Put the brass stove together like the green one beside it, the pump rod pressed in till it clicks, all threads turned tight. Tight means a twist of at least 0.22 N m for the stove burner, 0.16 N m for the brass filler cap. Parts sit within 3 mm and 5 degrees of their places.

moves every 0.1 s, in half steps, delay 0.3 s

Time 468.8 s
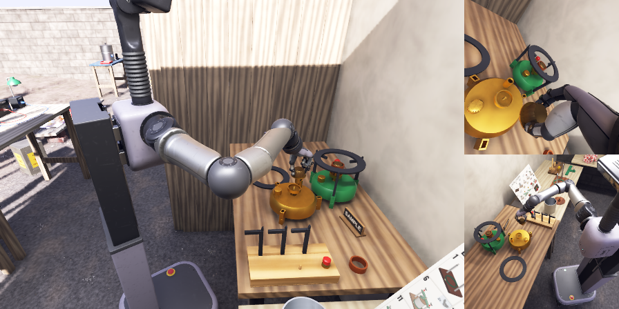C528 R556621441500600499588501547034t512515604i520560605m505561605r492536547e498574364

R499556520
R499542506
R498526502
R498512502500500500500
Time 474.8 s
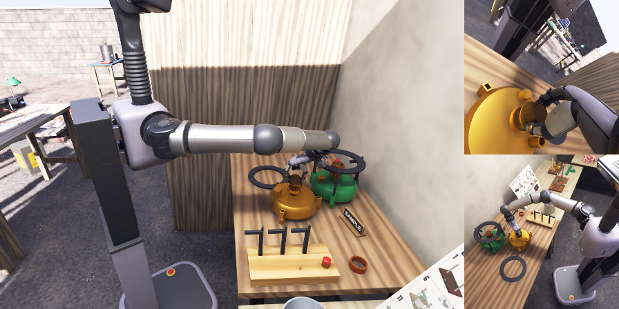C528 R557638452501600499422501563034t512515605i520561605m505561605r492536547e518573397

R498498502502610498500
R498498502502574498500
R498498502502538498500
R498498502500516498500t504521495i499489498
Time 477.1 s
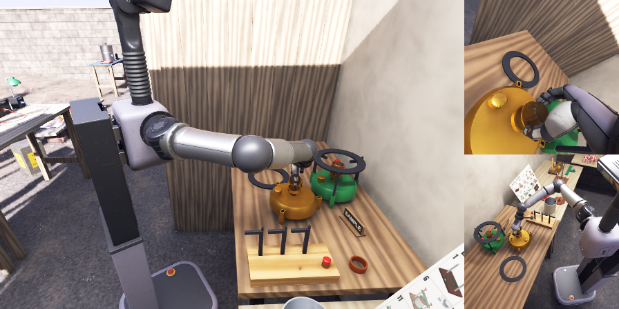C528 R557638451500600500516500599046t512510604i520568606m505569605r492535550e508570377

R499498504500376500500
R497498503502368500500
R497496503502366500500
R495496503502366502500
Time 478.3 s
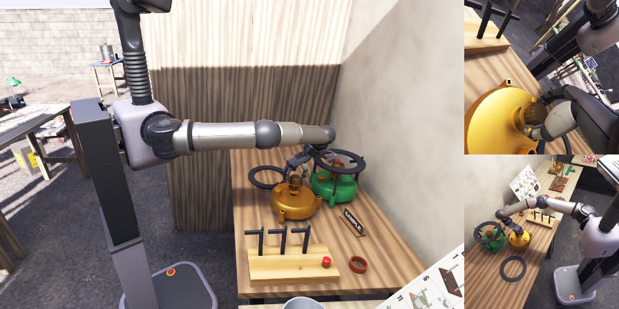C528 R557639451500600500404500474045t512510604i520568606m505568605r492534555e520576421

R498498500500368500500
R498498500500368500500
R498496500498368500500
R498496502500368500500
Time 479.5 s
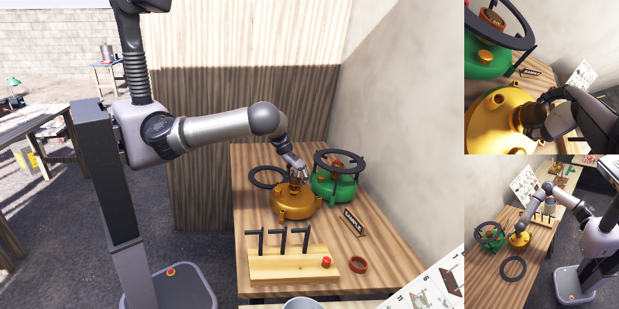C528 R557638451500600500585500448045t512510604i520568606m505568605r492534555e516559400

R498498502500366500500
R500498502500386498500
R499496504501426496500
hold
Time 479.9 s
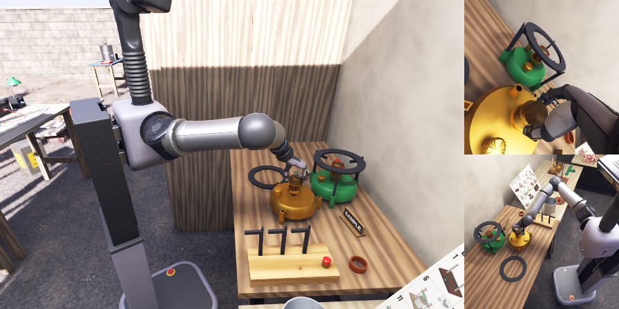C528 R557639451499600500598501522045t512510604i520568606m505568605r492534555e510561382

hold
hold
hold
Rt500504500i500497500m500497500
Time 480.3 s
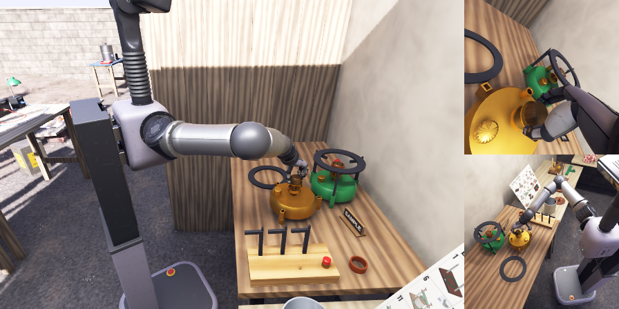C528 R557638452501600500585499552045t512510604i520568606m505568605r492534555e507562378

Rt500505500i500495500m500495500
Rt500505500i500495500m500495500
Rt500505500i500494500m500495500
Rt500504500i500499500m500501500
Rt500501500i500498500m500499500
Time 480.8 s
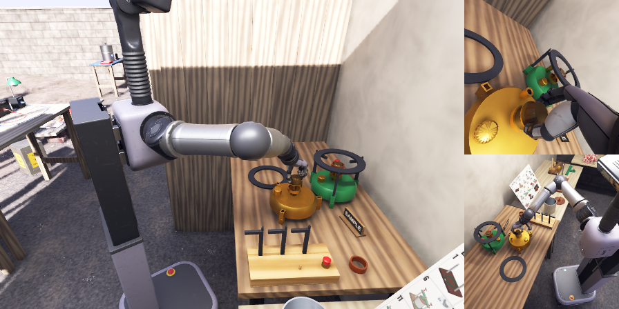C528 R557638451501600500585499552038t513514604i520564606m505565605r492534555e507562378

Rt501507499i500496499m500496499r500500499
Rt501513498i499492499m500492498r500500497
R498500500500504500500t501515497i499491498m500491498
R498500500500540502500t501516497i499490498m500491498
R498500500500584502500r500500498
R498500500500620500500r500500498e536484576
R498500500498638498500r500500498
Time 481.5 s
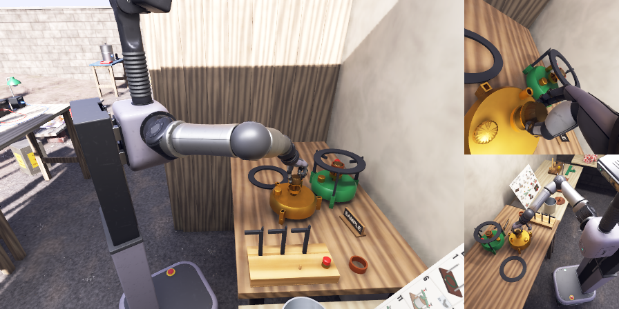C528 R557638451500600500588500548034t512517604i520563605m506563605r492534553e508562378

R498500500498642498500
R498500500498642498500r500500498
R496500499500642498500
R496500499500642500500e523522599
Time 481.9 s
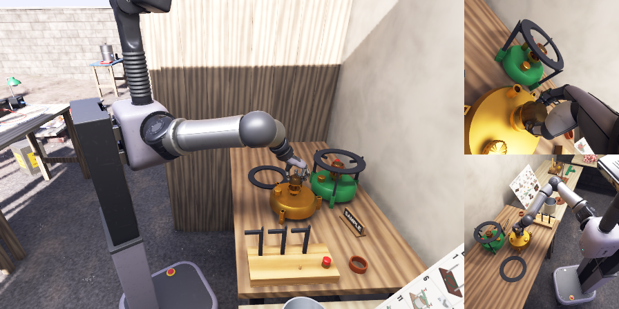C528 R557638451500600500597500477034t513516605i520562605m506563605r492534550e514559393

R496500499500642500500r500501498
R496500499500640500500
R496500499500640500500
R496500499500640500500
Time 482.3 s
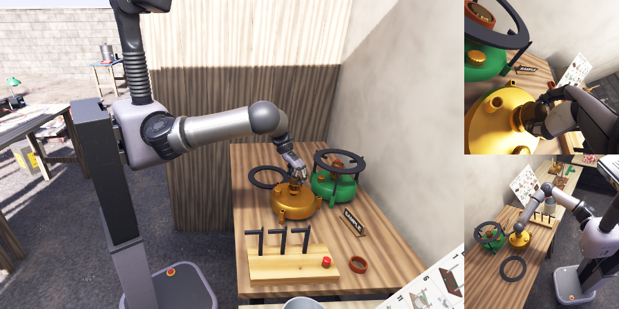C528 R557638451500600500549500413034t513516605i520561605m506562605r492534549e518561410

R494500499500640500500r500501499
R496500499500640500500
R496500501500640500500
R496500501500642500500
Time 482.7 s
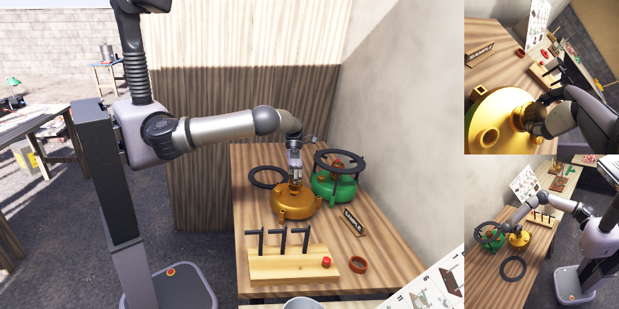C528 R557638451500600500470500405034t513515605i520561605m506562605r492535547e519568421

R496500499500642500500
R496500499500642500500
R496500499500642500500
R498500500500642500500
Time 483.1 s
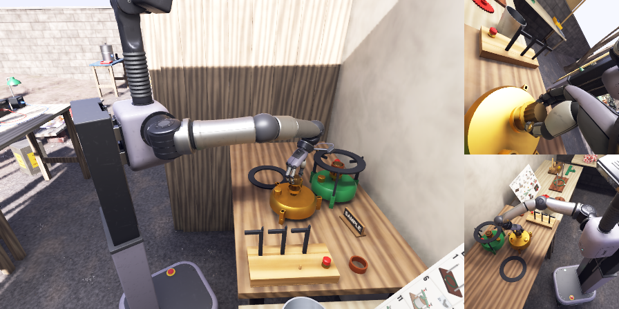C528 R557639451500600500410500457034t513515605i520561605m506561605r492536547e520575423

R498500500500642500500
R498500500500642498500t503518496i499494499m499494498
R498500500500642498500
R498500500502642498500
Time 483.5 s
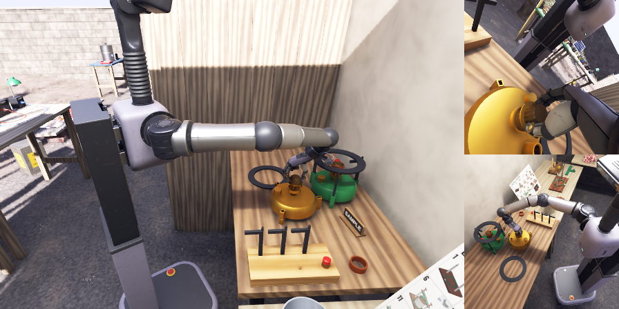C528 R557639451500600499407500536034t511515605i520560605m506561605r492536547e520575409

R498500500502642498500
R498500500502640498500
R498498502504612499500
R498498502505576497500i499491498m500492498
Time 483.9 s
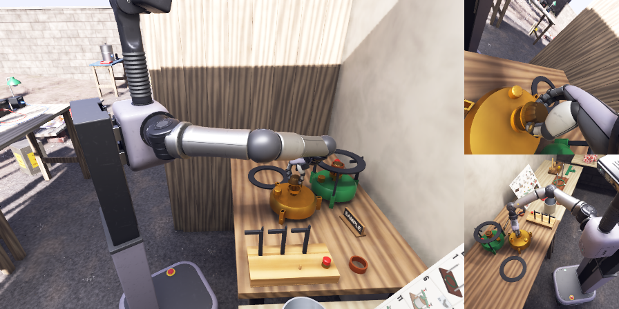C528 R557639451500600498463502593034t512516604i520562605m505562605r492536547e514572387

R498498502503540497500
hold
hold
hold
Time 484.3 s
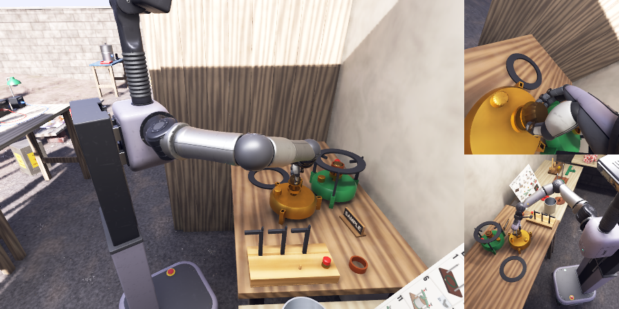C528 R557639451499600500514500599034t512516604i520562605m505563605r492536547e509569378

hold
Rt503513498i499493499m500493499
Rt501505500i499497500m500497500
Rt500499500i500501500m500501500
Rt500498500i500502500m500502500
Rt500497500i500503500m500503500
Rt500496500i500504500m500504500
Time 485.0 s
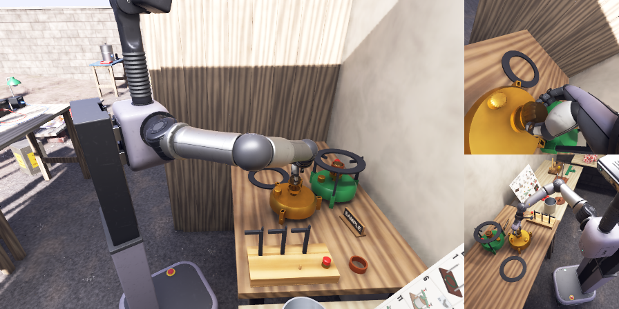C528 R557639451500600500517500599038t511514605i520564605m505565605r492536547e508569377

Rt501496500i500504500m500504500r500499503
Rt501498500m500502500r500499504
R498498502500494500500r500500506
R498500500500462500500r500499505
R498500500500420500500r500499504
R498500502500386500500r500499503
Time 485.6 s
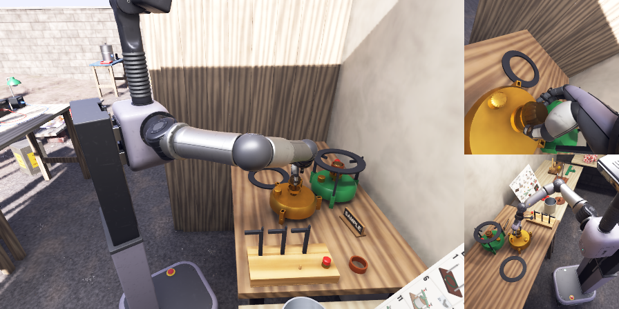C528 R557639451500600500517500599045t512511605i520568605m505568605r492535550e508569377

R499498504500370502500
R497498505502366500500
R497496505502366500500
R495498503502366500500
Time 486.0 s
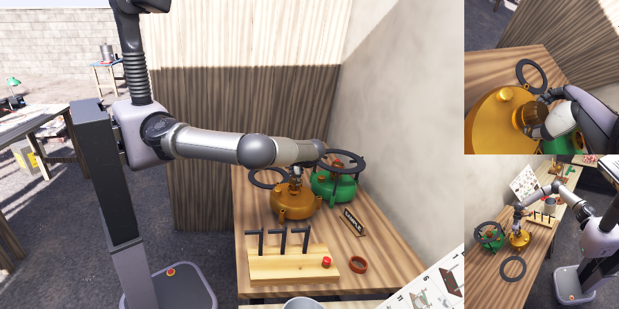C528 R557639451500600499472501596045t512511605i520568605m505568605r492534555e514572387

R496496501500366500500
R496498499498366500500
R496498499498366500500
R498498500498366500500
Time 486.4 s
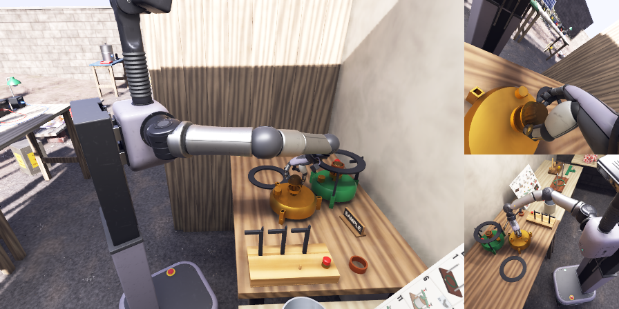C528 R557639452501600501413500549045t512511605i520568605m505568605r492534555e520575407

R498496500498366500500
R498496500498368500500
R498496500498368500500
R498496500498368500500
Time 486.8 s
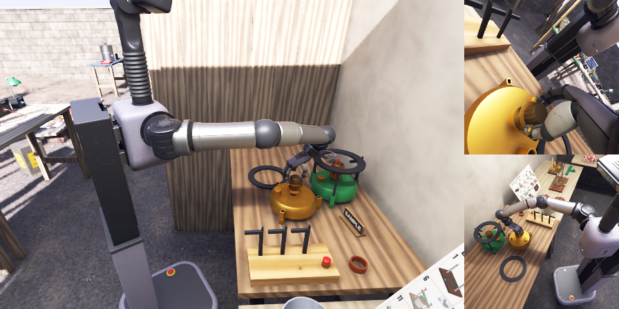C528 R557639452500600501404501474045t512511605i520568605m505568605r492534555e520576422

R498498500498366500500
R498498500498366500500
R498498502500366500500
R498498502500368502500
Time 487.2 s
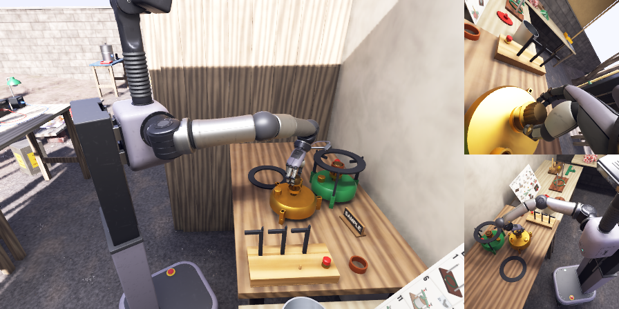C528 R557639451500600500449500414045t512511605i520568605m505568605r492534555e519569422

R498498502500368502500e492468428
R496498501500368500500
R496498501500368500500
R496496501500368500500
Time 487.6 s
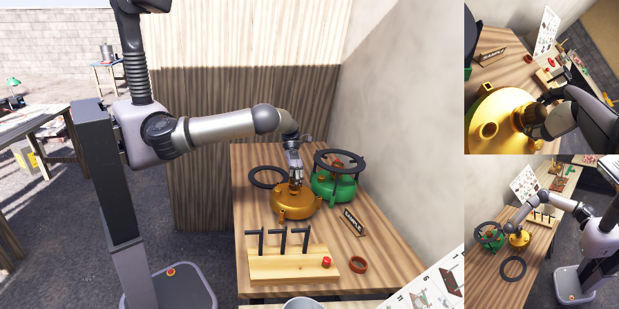C528 R557639451500600500525500403045t512511605i520568605m505568605r492534555e518562413

R495496503500366500500
R495498503500366500500
R495498503500366498500
R498498502500368498500e459524399
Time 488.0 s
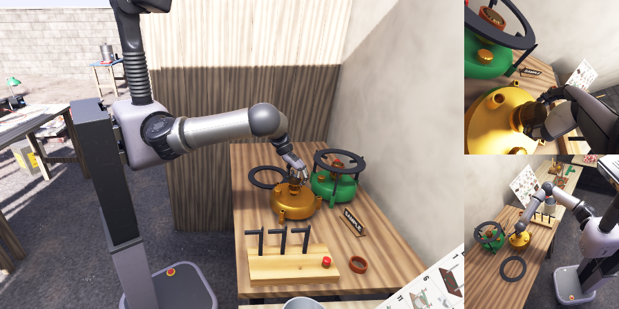C528 R557639451500600500585500448045t512511605i520568605m505568605r492534555e515559397

R498498502500372498500
R498498502500406498500
hold
R499498504500480498500
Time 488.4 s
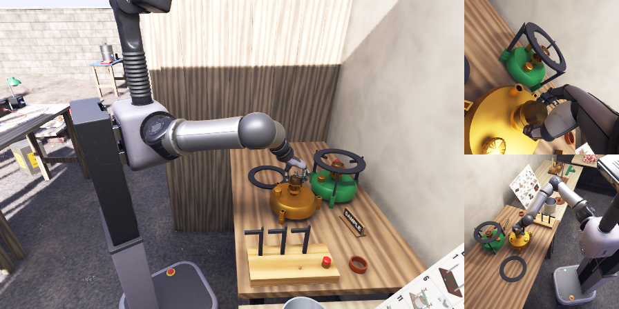C528 R557639451499600500597501522045t512511605i520568605m505568605r492534555e509562381

hold
R500498502
hold
hold
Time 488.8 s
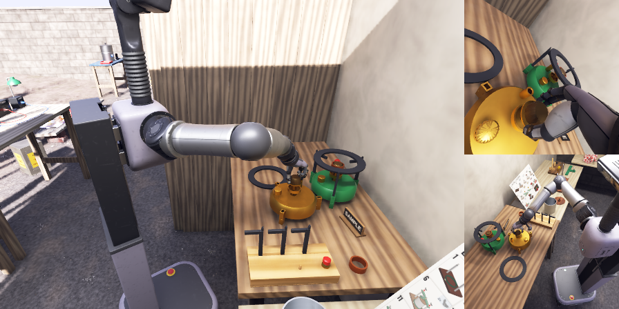C528 R557639451500600500585500552045t512511605i520568605m505568605r492534555e507562378

Rt500505500i500495500m500495500
hold
Rt500505500i500495500m500495500
Rt500504500i500494500m501495500
Rt500499500i500499500m501499500
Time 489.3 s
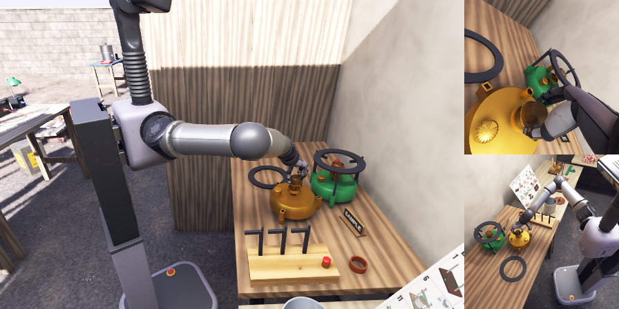C528 R557639451500600500585500552041t512512605i520566606m505566605r492534555e507562378

Rt501506499i499497499m500497499
Rt501512498i499495499m500495498r500500498
Rt501517496i499492498m500492497
R498500502500520500500t501515497r500500497
R498500500500564502500t501516497i499491499m500491498
R498498500500606500500r500500498e530488558
R498498500498630500500t502515497r500500498
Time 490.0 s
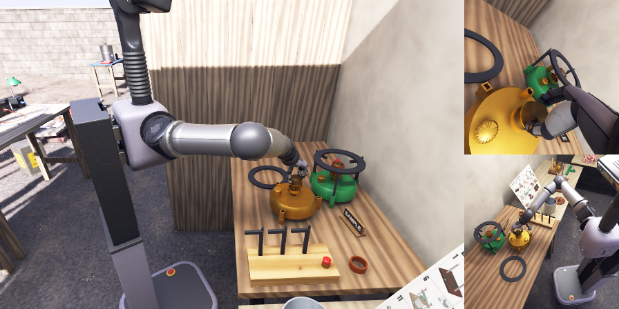C528 R557639451500600500585500552034t513517604i520563605m505563605r492534553e507562378

R498500500498638498500r500500498
R498500500500642498500
R498500500500642498500r500500498
R498498500500642498500e526516604
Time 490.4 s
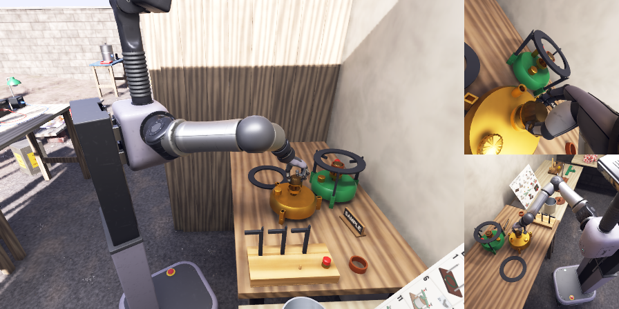C528 R557639451499600500600501497034t513517604i521563606m506563605r492534551e513560390

R496500499498642500500
R496500499500642500500m499493498r500501498
R496500499500640500500
R496500499500640500500
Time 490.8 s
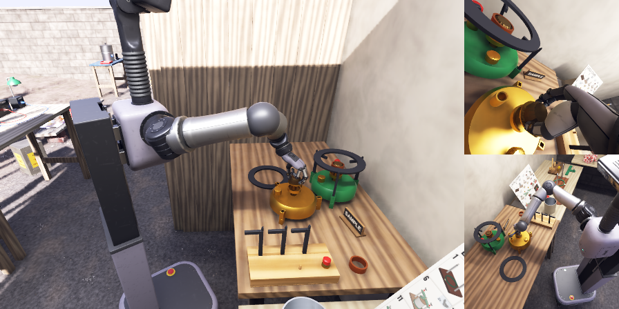C528 R557639451500600501566500425034t513516605i520562606m506562605r492534549e518561408

R496500499500640500500
R496500499500640500500r500501499
R496500499500640500500
R496500499500640500500
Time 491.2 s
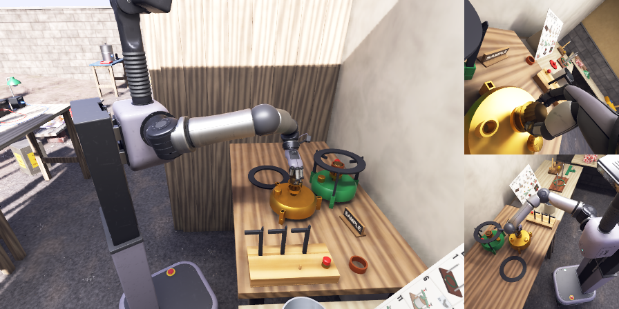C528 R557639451500600500490500401034t513515605i520562606m505562605r492535547e519568420

R496500499500640500500
R496498499500642500500
R496498499500642500500
R496500499500642498500
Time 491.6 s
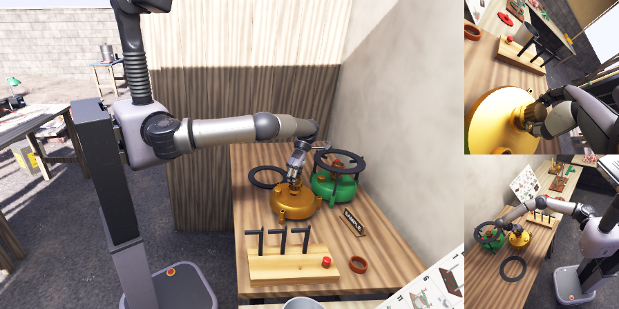C528 R557639452500600500420500439034t513515605i520561606m505561605r492536546e520575423

R496500499500642498500
R498498500500642498500
R498500500502642500500
R498500500502642498500
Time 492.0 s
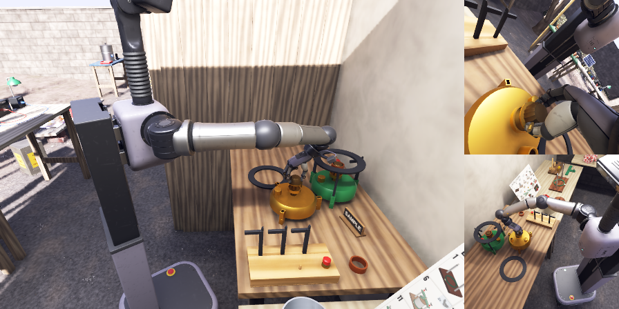C528 R557639451500600499401500517034t512515604i520561606m505561605r492536546e520576411

R498500500502642498500
R498500500502642498500
R498498500502626498500
R496498501505594497500
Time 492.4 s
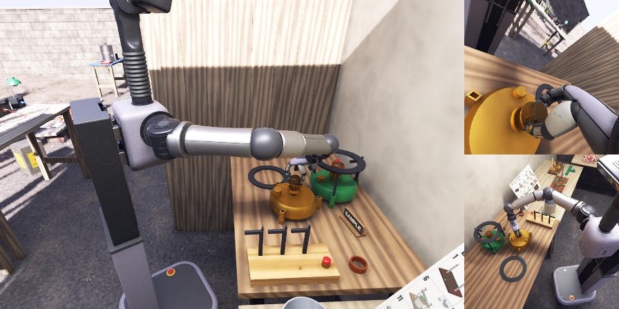C528 R557639452500600499445501583034t512515604i520561606m505562605r492536546e515573390

R496498501505556497500
R498498502503526497500
R498498502500510498500
hold
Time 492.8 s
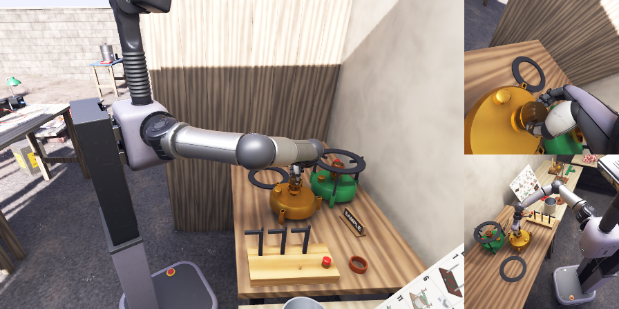C528 R557639451499600499509501600034t512516604i520562606m505562605r492536546e509570378

hold
hold
Rt502513498i499493499m500494499
Rt501505499i500497499m500498499
